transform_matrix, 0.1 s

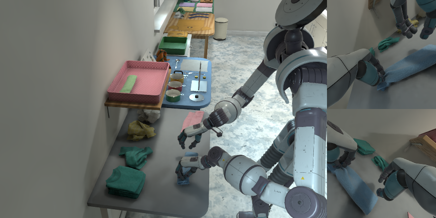R 516 73 829, 24 -1 -97, 96 16 24, 21, tips 21 38 153, 30 78 155, 5 79 154. L 516 252 776, 24 1 -97, -96 12 -24, 0, tips 22 -52 153, 30 -72 154, 5 -65 154. Base. Camera 456 1285 1892, 13 -82 -56, -99 -15 -1
right matrix: -0.158 0.957 0.242 0.516 0.986 0.164 -0.007 0.073 -0.047 0.238 -0.970 0.829; gripper: 0.021; thumb: 0.021 0.038 0.153; index: 0.030 0.078 0.155; middle: 0.005 0.079 0.154
left matrix: -0.113 -0.963 0.243 0.516 -0.993 0.119 0.013 0.252 -0.042 -0.240 -0.970 0.776; gripper: 0.000; thumb: 0.022 -0.052 0.153; index: 0.030 -0.072 0.154; middle: 0.005 -0.065 0.154
base: 0.000 0.000 0.000

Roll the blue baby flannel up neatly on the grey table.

right matrix: -0.098 0.968 0.233 0.498 0.994 0.106 -0.022 0.080 -0.046 0.229 -0.972 0.820; gripper: 0.024; thumb: 0.021 0.036 0.153; index: 0.030 0.080 0.155; middle: 0.005 0.081 0.154
left matrix: -0.112 -0.964 0.242 0.516 -0.993 0.119 0.013 0.252 -0.041 -0.239 -0.970 0.775; thumb: 0.023 -0.059 0.151; index: 0.029 -0.067 0.153; middle: 0.006 -0.063 0.153
